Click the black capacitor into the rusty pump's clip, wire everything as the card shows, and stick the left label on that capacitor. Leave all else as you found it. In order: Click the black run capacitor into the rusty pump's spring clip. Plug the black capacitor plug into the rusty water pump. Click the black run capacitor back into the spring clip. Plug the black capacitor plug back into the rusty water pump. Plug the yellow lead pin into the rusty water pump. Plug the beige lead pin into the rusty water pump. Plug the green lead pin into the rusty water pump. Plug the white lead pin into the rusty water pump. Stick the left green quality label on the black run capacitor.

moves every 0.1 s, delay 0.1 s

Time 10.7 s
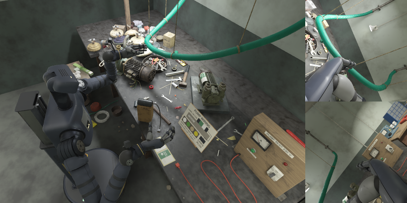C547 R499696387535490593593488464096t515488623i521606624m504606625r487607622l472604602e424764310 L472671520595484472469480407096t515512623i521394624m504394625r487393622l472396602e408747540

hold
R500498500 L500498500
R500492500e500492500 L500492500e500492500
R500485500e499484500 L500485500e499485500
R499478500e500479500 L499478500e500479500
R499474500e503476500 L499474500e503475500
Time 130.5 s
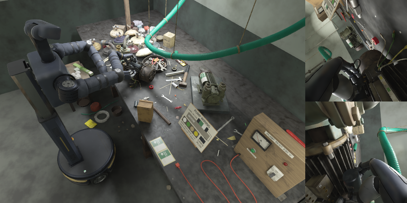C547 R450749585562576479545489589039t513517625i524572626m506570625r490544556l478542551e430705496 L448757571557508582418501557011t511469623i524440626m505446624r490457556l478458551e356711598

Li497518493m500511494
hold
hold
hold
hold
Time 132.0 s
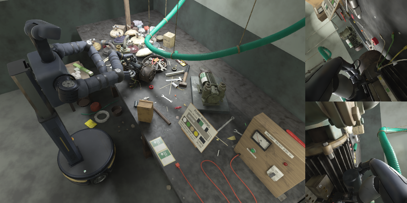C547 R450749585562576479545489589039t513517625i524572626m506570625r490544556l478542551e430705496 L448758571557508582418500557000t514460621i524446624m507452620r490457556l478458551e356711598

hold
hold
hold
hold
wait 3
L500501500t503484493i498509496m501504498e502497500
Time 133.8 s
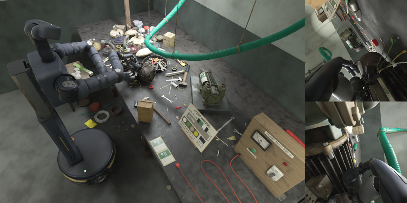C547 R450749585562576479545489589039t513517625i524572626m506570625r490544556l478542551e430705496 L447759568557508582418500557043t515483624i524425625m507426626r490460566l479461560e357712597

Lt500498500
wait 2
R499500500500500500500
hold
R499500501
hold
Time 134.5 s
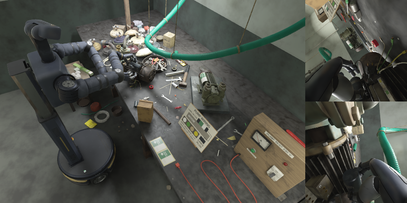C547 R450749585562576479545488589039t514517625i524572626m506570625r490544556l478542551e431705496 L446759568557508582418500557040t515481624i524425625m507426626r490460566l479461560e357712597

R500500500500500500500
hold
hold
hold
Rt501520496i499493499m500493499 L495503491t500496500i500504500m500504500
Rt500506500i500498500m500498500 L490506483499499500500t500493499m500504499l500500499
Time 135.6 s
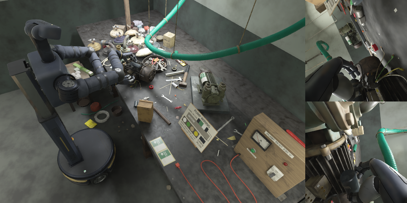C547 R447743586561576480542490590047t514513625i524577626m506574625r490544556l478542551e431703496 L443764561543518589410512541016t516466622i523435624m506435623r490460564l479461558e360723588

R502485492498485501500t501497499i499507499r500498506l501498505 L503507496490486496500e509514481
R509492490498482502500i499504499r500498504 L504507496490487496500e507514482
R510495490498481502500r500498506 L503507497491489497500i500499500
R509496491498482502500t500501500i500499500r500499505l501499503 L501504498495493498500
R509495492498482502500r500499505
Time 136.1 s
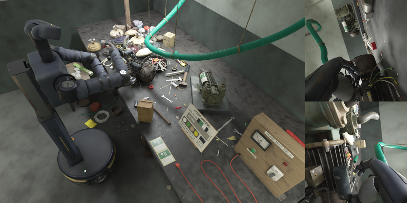C547 R451738581563578497511494599057t515510624i523583625m506582625r490540563l479539556e443700482 L444768559524530592404522518031t515477624i524430625m506430625r490460566l478461560e364730580

R509495491498482502500r500500502l500500502e516492474
R509495491498482502500r500500501l500500502
R510495491498481502500
R510496491498481502500
R509496491498482502500
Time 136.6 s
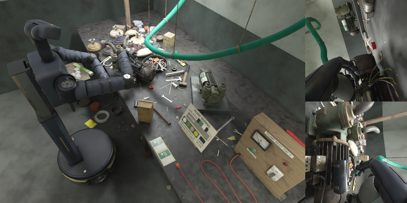C547 R455736577558580516476498597056t515511624i524582625m506582625r490540566l479539559e450696468 L444768559524530592404522518032t515477624i524430625m506430625r490460566l478461560e364730580

R509496491498482502500
R510495491498482502500
R511495491498482502500
R510495492498482502500
R510496492498482502500
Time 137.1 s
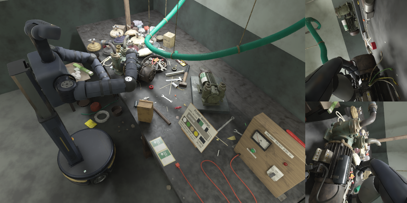C547 R460733573547582531445500583056t515511624i524582625m506582625r490540566l479539559e453693460 L444768559524530592404522518032t515477624i524430625m506430625r490460566l478461560e364730580

R510496492497481502500
R510496491497481502500
R509496492498481502500
R509496492498481502500
R510495492498481502500
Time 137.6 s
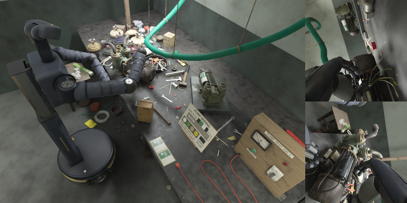C547 R465731569531585542419500559056t515511624i524582625m506582625r490540566l479539559e452696462 L444768559524530592404522518032t515477624i524430625m506430625r490460566l478461560e364730580

R512497492499482501500
R520506488504486498500
R530516482510491495500
R537523479514496493500e503520478
R538526480516499493500e501522477
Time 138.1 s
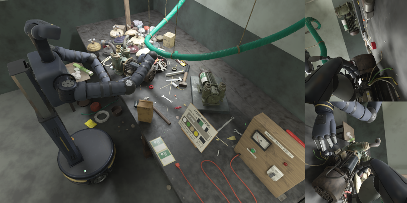C547 R478736562524578558408500539056t515511624i524582625m506582625r490540566l479539559e452702460 L444768559524530592404522518032t515477624i524430625m506430625r490460566l478461560e364730580

R535528482517501494500
R531530486517502496500
R522532492517505500500
R514532498515507504500
R509530501513508506500
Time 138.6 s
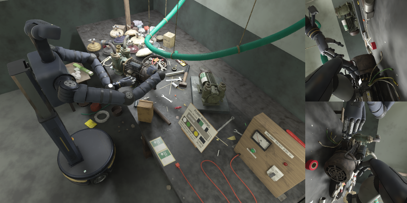C547 R493751556531556577411489544056t515511624i524582625m506582625r490540566l479539559e448718454 L444768559524530592404522518032t515477624i524430625m506430625r490460566l478461560e364730580

R506526502512507506500
R504521501509505505500
R502515501506504503500
R501507501
R500502500501501500500
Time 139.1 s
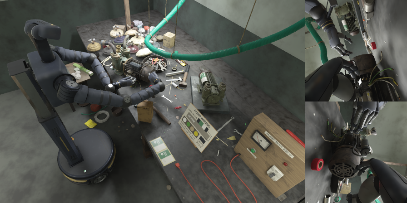C547 R495761557534547582416475549056t515511624i524582625m506582625r490540566l479539559e443726458 L444768559524530592404522518032t515477624i524430625m506430625r490460566l478461560e364730580

hold
hold
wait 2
L501499500
hold
hold
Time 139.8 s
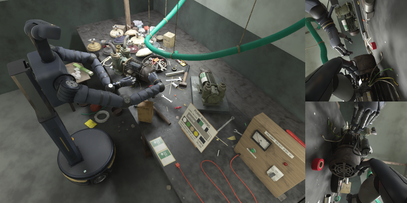C547 R495761557534546582417475549056t515511624i524582625m506582625r490540566l479539559e443726457 L444768559524530592404522518032t515477624i524430625m506430625r490460566l478461560e364730580

hold
R500500500 L501502503
L502504507
L502504508
L501504508
L501504508
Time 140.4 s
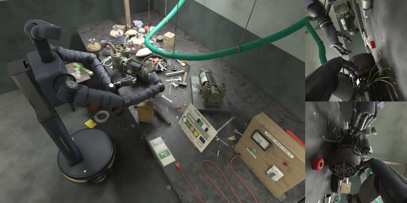C547 R495761557534546582417475549056t515511624i524582625m506582625r490540566l479539559e443726458 L445770562524530592404522518032t515477624i524430625m506430625r490460566l478461560e363730581

L502504507
hold
L500501501
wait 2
Lt500497500i500504500m500504500
Lt500496500i500505500m500505500
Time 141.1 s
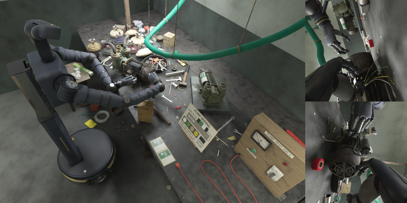C547 R495761557534546582417475549056t515511624i524582625m506582625r490540566l479539559e443726458 L446771564524530592404522518030t515476624i524430625m506431625r490460566l478461560e363730581

Li500505500m500505500
Lt500497500i500505500m500505500
Lt500497500i500505500m500505500
Li500505500m500505500
Lt500497500i500506500m500505500
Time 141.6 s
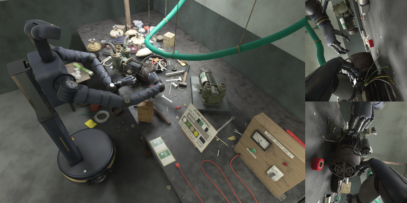C547 R495761557534546582417475549056t515511624i524582625m506582625r490540566l479539559e443726458 L446771564524530592404522518017t515471624i524439626m506439625r490460566l478461560e363730581

Lt500497500i500506500m500505500
Lt500496501i500506500m500505500
Lt500501501i500506500m500500499
Lt500496499i499503499m500503499
Lt501486495i498505497m499506497r500500498l501500498
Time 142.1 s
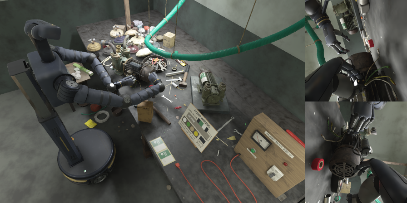C547 R495761557534546582417475549056t515511624i524582625m506582625r490540566l479539559e443726458 L446771564524530592404522518012t515471625i524445626m507442625r490460566l478461560e363730581

Lt502478492i497508496m499510496r500500497
Lt502477491i498511495m499511494l501500497
Lt502478492i498512495m499512494r500500497
Lr500500497l501500497
Lr500500497
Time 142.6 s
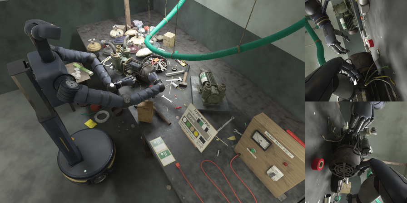C547 R495761557534546582417475549056t515511624i524582625m506582625r490540566l479539559e443726458 L446771564524530592404522518009t515468624i524445625m505443625r490460562l479461556e363730581

Lr500500497l500500498
Lr500499497l500500498
hold
Lr500499498l500499498
L500499498
L499498487499501500500
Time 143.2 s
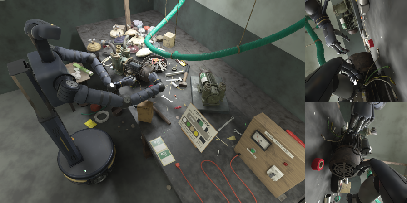C547 R495761557534546582417475549056t515511624i524582625m506582625r490540566l479539559e443726458 L446771564524530592404522518009t515468624i524445625m505443625r490459558l479460552e363730581

L499499476497503500500r499499499l500499499
L503502477492507499500
L507505483488510498500e498498505
L509507488487511497500r500499499l500499499e495496509
L509508489487512497500e493497510
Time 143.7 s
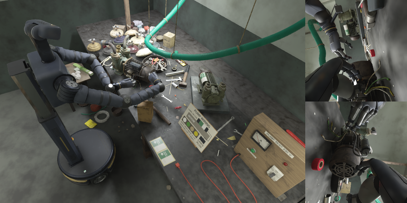C547 R495761557534546582417475549056t515511624i524582625m506582625r490540566l479539559e443726458 L448772554535541584407527525008t516468624i524444625m505444625r490458557l478459551e362730581

L509509489486512498500
L510509490486512497500
L510509493486512497500t499478492i497514495m500509496r500499500
L509509496486512497500
L509509497487513497500
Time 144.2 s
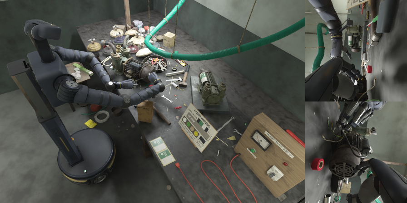C547 R495761557534546582417475549056t515511624i524582625m506582625r490540566l479539559e443726458 L454778548554558561416540536008t518468624i525444626m505445625r490457556l478458551e357730586

L509510497487513497500
L509511498486512497500
L509511498487511498500e494501504
L507510498490509499500
L506509498492507499500t498478492i496513495m500509496
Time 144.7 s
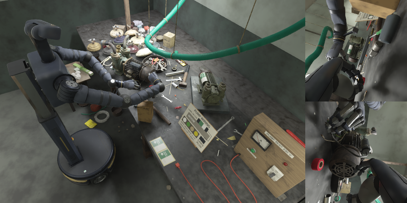C547 R495761557534546582417475549056t515511624i524582625m506582625r490540566l479539559e443726457 L460784546567566533427554542005t517467624i525447625m505446625r490457556l478458551e353731589

L503510498495504499500
L501510499
L501506499500501500500
hold
Li498509496m500510495
